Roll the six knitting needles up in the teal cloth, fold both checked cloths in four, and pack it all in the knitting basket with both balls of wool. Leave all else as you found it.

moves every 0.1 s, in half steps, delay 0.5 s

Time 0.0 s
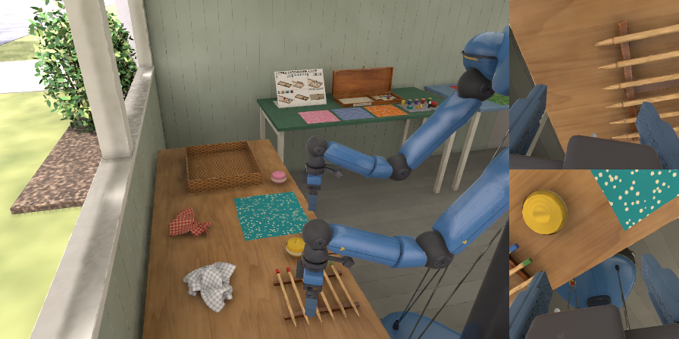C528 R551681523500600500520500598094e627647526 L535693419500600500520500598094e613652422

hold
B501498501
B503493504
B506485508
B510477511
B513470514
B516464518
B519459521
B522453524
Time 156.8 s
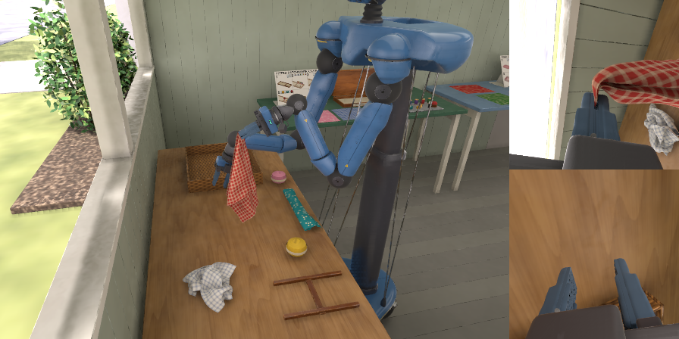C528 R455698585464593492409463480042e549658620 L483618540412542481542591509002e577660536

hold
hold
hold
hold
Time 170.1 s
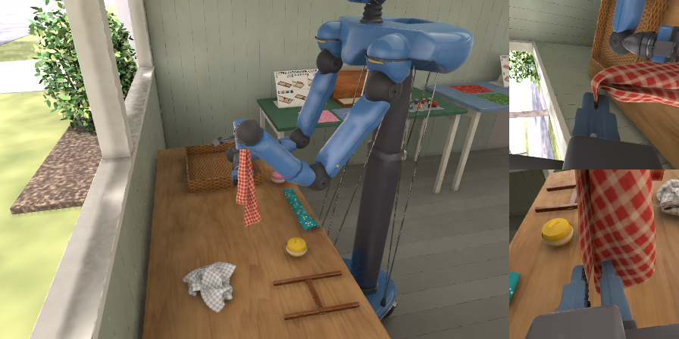C528 R492690549532541415406500465014e549658623 L481617537481542589509591459002e549644507

R502498501500500500497
hold
hold
R500500500
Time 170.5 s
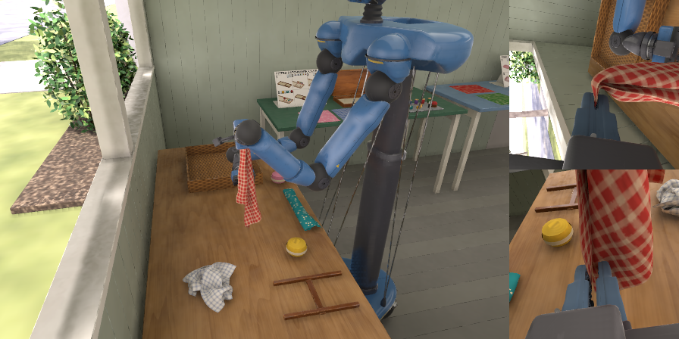C528 R492690549532541415406501465007e549658623 L481617537481542589509591459002e549644507

hold
hold
R500498500 L502498501
R500488500e502490501 L502488501e500490500
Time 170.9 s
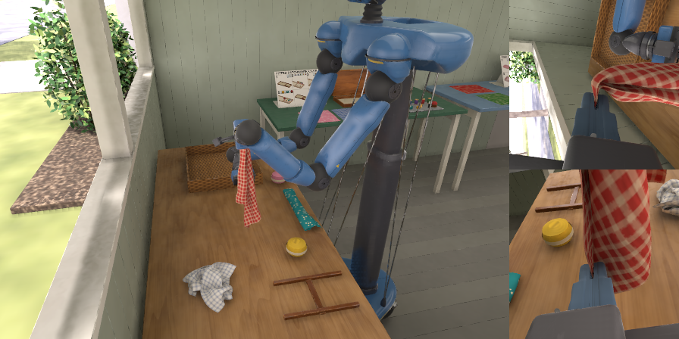C528 R492690549532541415406501465002e549658623 L481617537481542589509591459002e549644507

R500472500e502474501 L500472500e500472500
R502460501e502462501 L501458498e498460499
R502454501e502460501 L503454499e498458499
R502458501e502460501 L502456501e500460500
R500468500e500460500 L500468500e503462502
R500484500e500476500 L500484500e503478502
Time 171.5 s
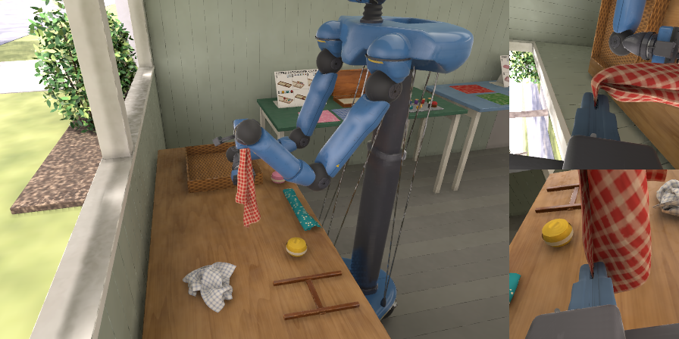C528 R492689549532541415406501465002e549657623 L481616537481542589509591459002e549643507

hold
hold
hold
R500498500
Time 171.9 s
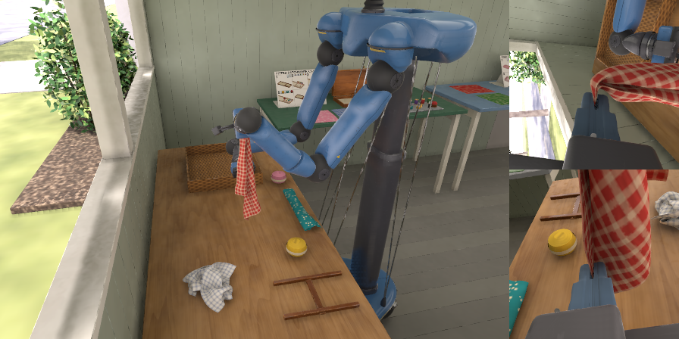C528 R492680549532541415406501465002e550649623 L481606537481542589509591459002e549634507

hold
hold
hold
hold
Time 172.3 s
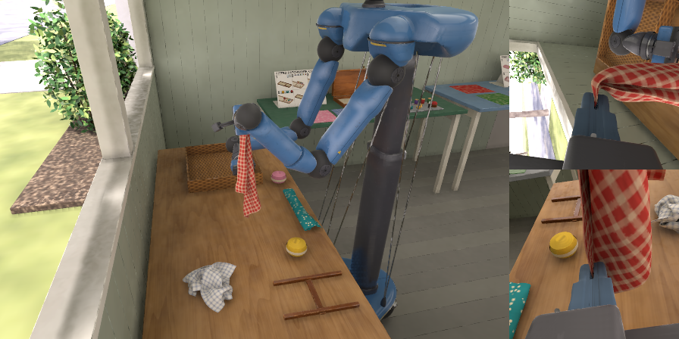C528 R492678549532541415406501465002e549646623 L481605537481542589509591459002e550632507

R498496506502502504500 L501502498498494499500
R497492515505506508500 L503504499498490499500
R496490524507506512500 L506504499500486500500
R496488528509508513500 L507506497498484499500
R496486533512510515500 L508510495498480499500
R493484536512510518500 L506510494497478501500
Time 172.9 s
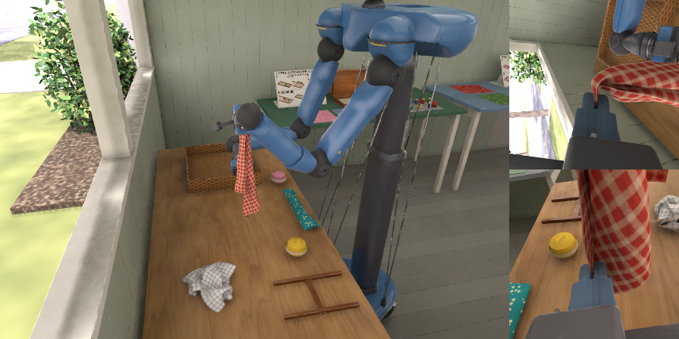C528 R492678549532541415406501465002e549646623 L481604537481542589509591459002e549632507

R493482541511510519500 L506512494497476498500
R492482542513512520500 L507512493497476498500
R492480542515512521500 L509512494497474498500
R491478544515512521500 L509512494498472499500
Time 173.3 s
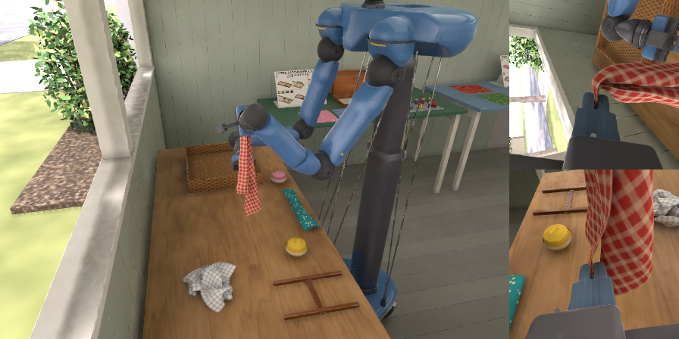C528 R491676554524547415405495470002e554647625 L482606536472543586514590459002e553634508

R492478545515514521500 L510514495498472499500
R492478542516514522500 L510516492497472498500
R491478540516512522500 L510516492497472498500
R492478538516512520500 L509516494497472498500
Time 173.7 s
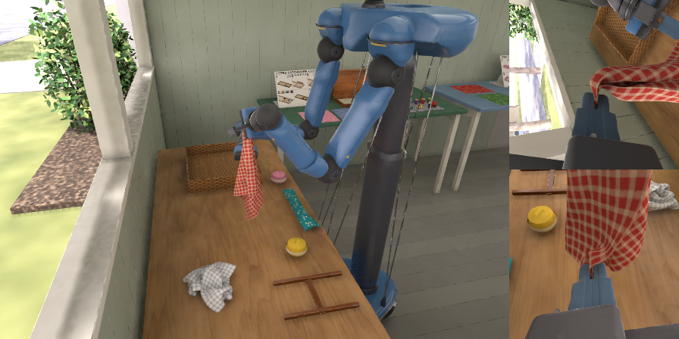C528 R490672563509558419404483477002e561649628 L483609535458545578522589460002e560639510

R493478536514512519500 L508514495497472498500
R494478532512510518500 L509514494497474498500
R494476527512510518500 L510516495498474499500
R495476526511512519500 L509518497499474497500
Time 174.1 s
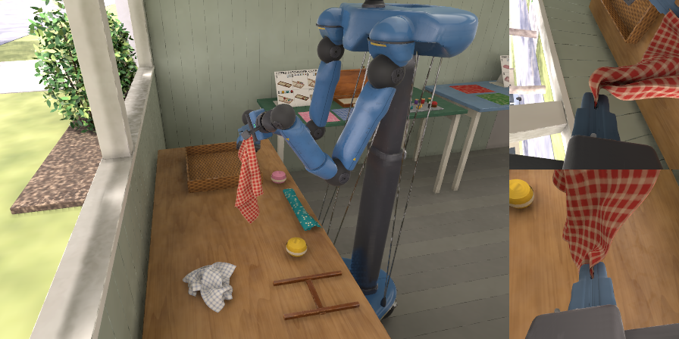C528 R488667573491568427406469484002e568651630 L485612533442548566532588465002e569644514

R495474526513512520500 L510520495499474497500
R495472526514512519500 L512520496499472497500
R496468524514512519500 L512522496499470497500
R496468524515512521500 L513524494499470497500
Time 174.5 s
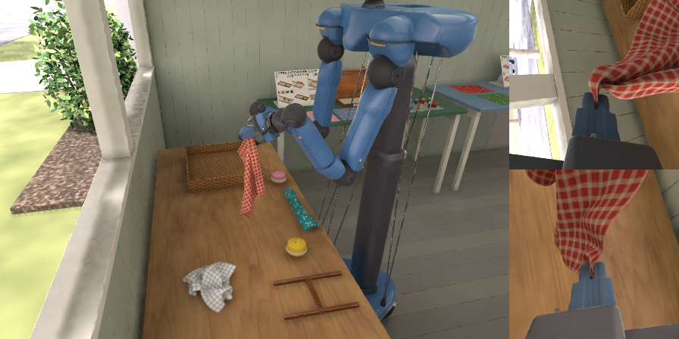C528 R486662581474573436410457488002e573651632 L487615532430550552540587470002e577647518

R495468526515512521500 L513524494499470497500
R495468526513512520500 L513524494498470496500
R498468522514510519500 L515526495498470496500
R496466521514510519500 L515524495499472497500
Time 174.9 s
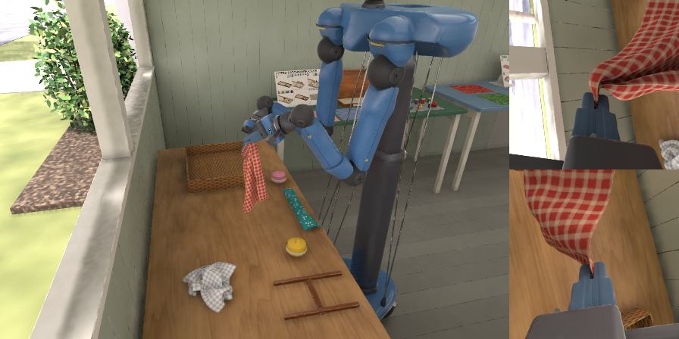C528 R485657587458573447417445491002e578651632 L490620531422552536547586479002e586650523

R496468521512512518500 L513524494499474497500
R497472519511510516500 L512522496499474497500
R498472518511508516500 L512520496499476497500
R499474516509510515500 L512520496499478497500
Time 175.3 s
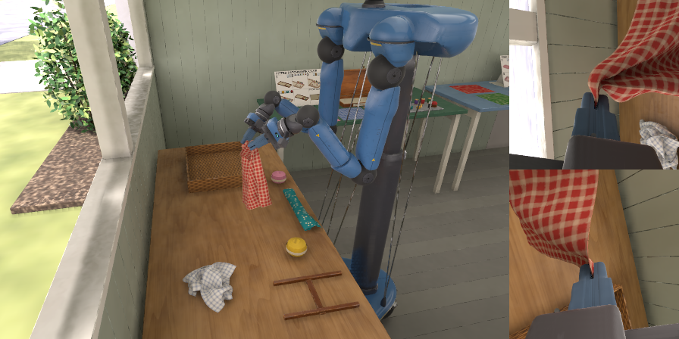C528 R484649592442571459425434491002e583651634 L493625529417554516553584490002e596651527

R499478513509508513500 L511518498499480497500
R500480512508506510500 L510514499501484498500
R499484509506506509500 L508512498501488498500
R498488506505504508500 L504508498499492497500
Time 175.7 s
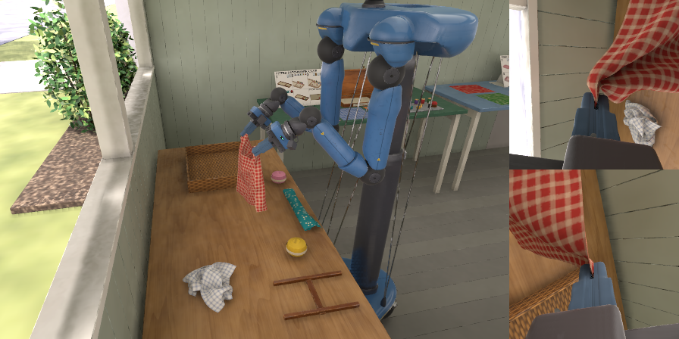C528 R483643597430565471434425490002e585651635 L496631528417556499556583501002e604651527

R500494504 L503502499500494500500
L500500500500498500500
L500500500
hold
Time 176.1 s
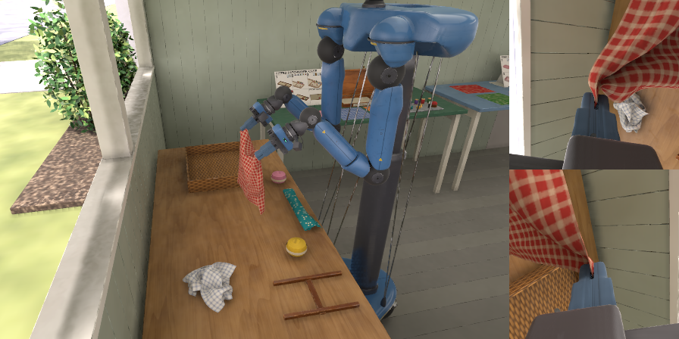C528 R483637600423560480441420488002e587651636 L498635528419557486556582510002e607651526

hold
hold
R500498500
hold
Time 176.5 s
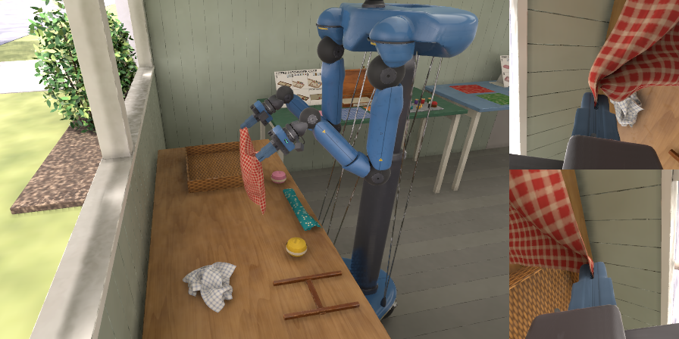C528 R483636601420558482444418488002e588651636 L499636527420557482556582512002e608651526

hold
hold
hold
hold
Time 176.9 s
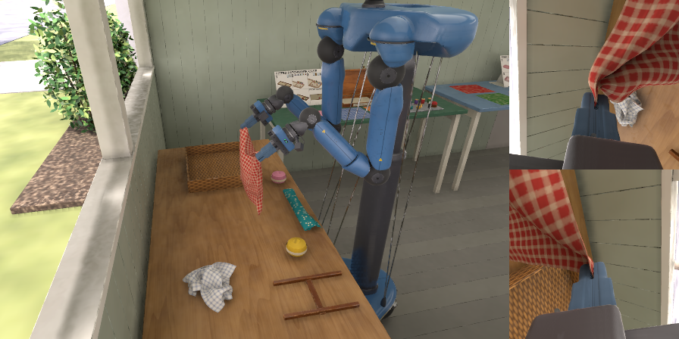C528 R483636601420558482444418488002e588651636 L499636527420558482556582512002e608651526

hold
R506510502 L508508495
R511520502 L514520490
R518526502501500503500 L521528485501500503500
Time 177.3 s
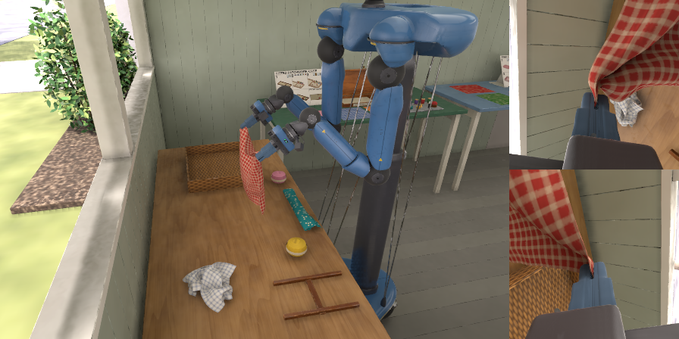C528 R483636601420558482444418488002e588651636 L499636527420558482556582512002e608651526

R521530504 L525532483
R523534505499500502500 L528532487499500502500
R523532505499500502500 L526530493499500502500
R525528506501500503500 L527528498499500502500
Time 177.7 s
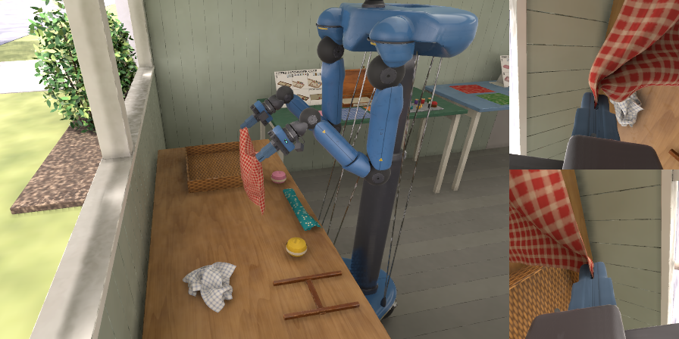C528 R483637601420558482444418488002e589651637 L499637527420558482556582512002e609651526

R527524506500500504500 L528524504501500503500
R532520506 L529520507500500504500
R532518506499500502500 L531518508
R526518505498500503500 L526518505499500502500
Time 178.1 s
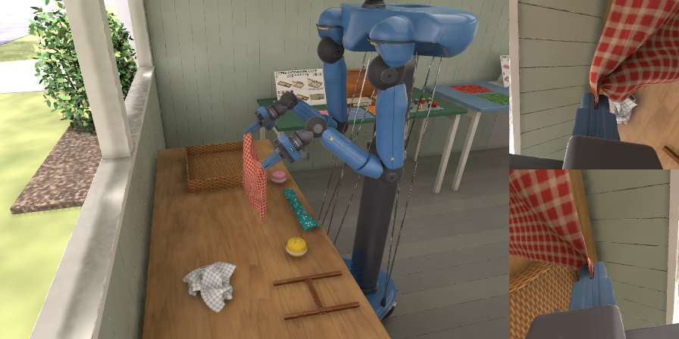C528 R487643602420557482445418488002e598649641 L504643524419557483555582512002e621649525

R517518504 L517520504501500503500
R506520502 L506520502
R497522501501500498500 L497520501501500498500
R489520498 L489520498
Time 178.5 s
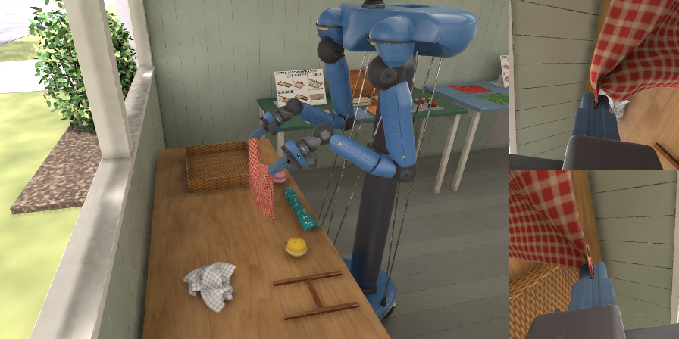C528 R493649604418555482446416488002e608645647 L510649524418555482553584512002e632646522

R487518499501500498500 L488520497499500497500
R487520499502500497500 L486520496500500496500
R486522496500500496500 L486522496
R482524495500500496500 L483522496500500496500
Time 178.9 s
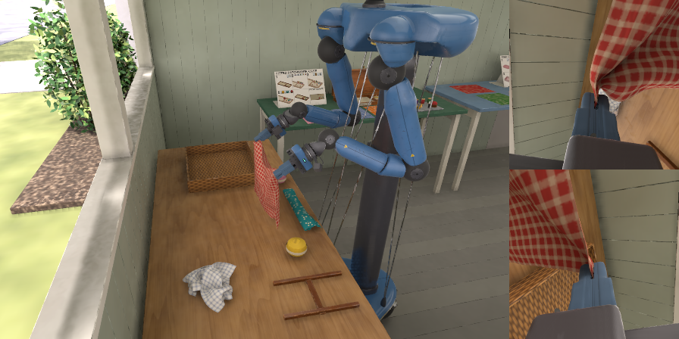C528 R497653604418554482448416489002e614642651 L515653525417553482552585512002e638643519

R479524496 L479524496
R474526495500500496500 L474526495500500496500
R471526493500500496500 L471526493500500496500
R469528492500500496500 L468528494500500496500
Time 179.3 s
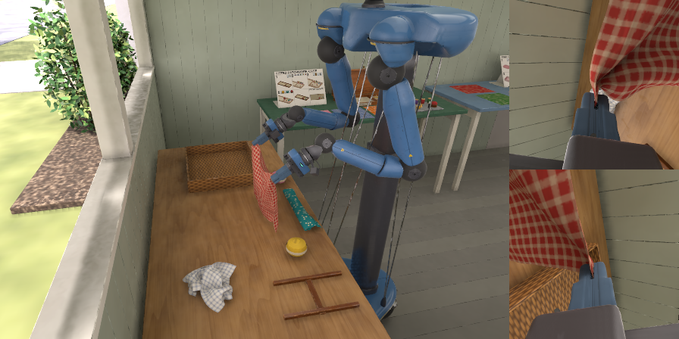C528 R495658604419555482446417488002e612643649 L512658525419555482554583512002e636644521

R468528494500500496500 L467528493500500496500
R466526494500500496500 L467528493503500495500
R467528493503500495500 L468528494503500495500
R467530493503500495500 L467528493500500496500
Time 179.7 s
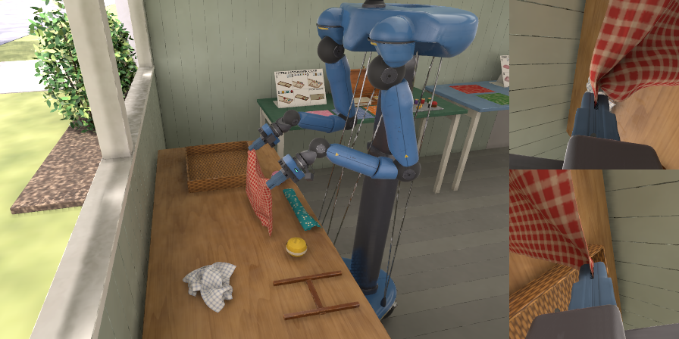C528 R490664603420558482443418488002e608645646 L507663524420558483556582512002e632646523

R467528493500500496500 L467530493500500496500
R467528493500500496500 L467530493500500496500
R467530493500500496500 L467530493500500496500
R465530492500500496500 L465530492500500496500
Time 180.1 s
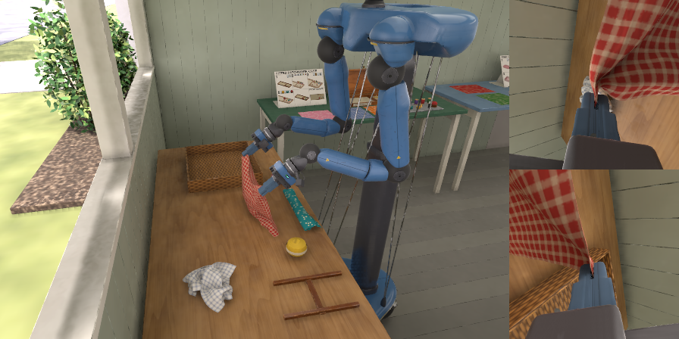C528 R483670601422561483441420487002e601648642 L500670522422561483559579513002e624649526

R464530493500500496500 L464530493500500496500
R464530493500500496500 L464530493502500494500
R463530491500500496500 L463528491
R463528491500500496500 L463528491500500496500
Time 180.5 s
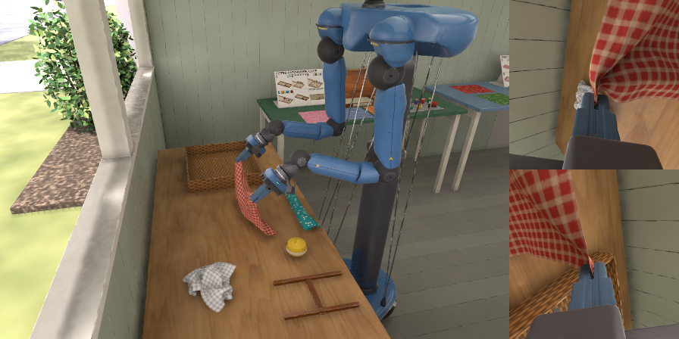C528 R475677600425564484438423486002e593650638 L492677520424563484562577513002e616650527

R464528493502500497500 L464528493500500496500
R464526493502500497500 L464526493500500496500
R465526492500500496500 L465526492502500497500
R467524493500500496500 L467526493502500497500
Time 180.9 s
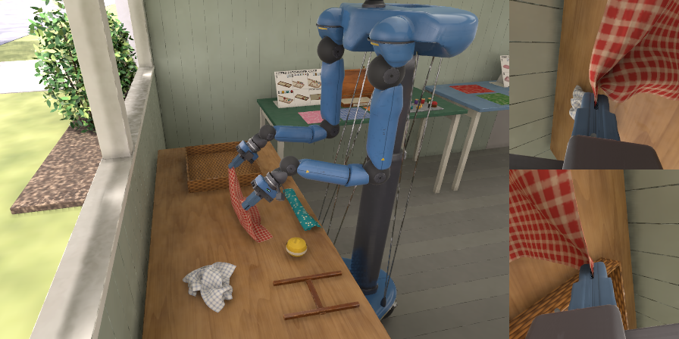C528 R467684598427566484435425486002e585651635 L484684519427566484565575514002e607651527

R467524493500500496500 L467524493500500496500
R467524493500500496500 L467522493500500496500
R466524494500500496500 L464524493
R464524493502500497500 L466524494500500496500
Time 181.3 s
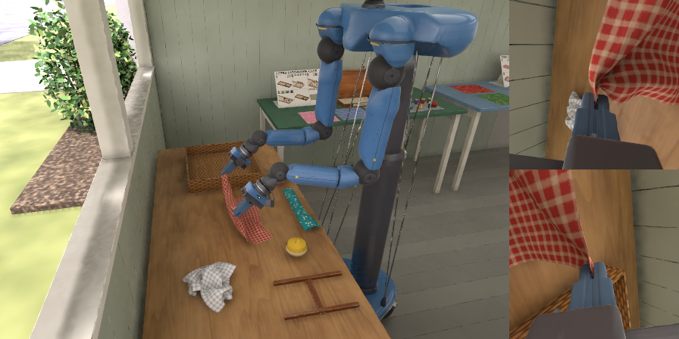C528 R458690596429569485433427485002e576651631 L476690517429569484567573514002e597651527

R465522492502500497500 L467522493
R468520491500500496500 L467520493500500496500
R468518494 L467520493
R468518494499500497500 L467518493501500498500
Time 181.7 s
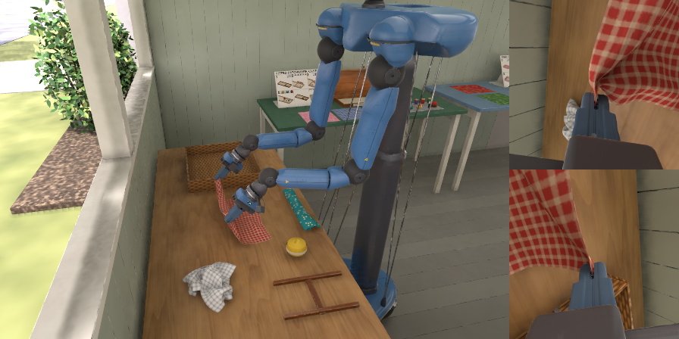C528 R450696594431571485431430485002e567650628 L468696515431571485569570515002e588650527

R467516493500500496500 L468516491502500497500
R465514492 L465514492500500496500
R462514492502500497500 L464512493500500496500
R462512492 L462512492
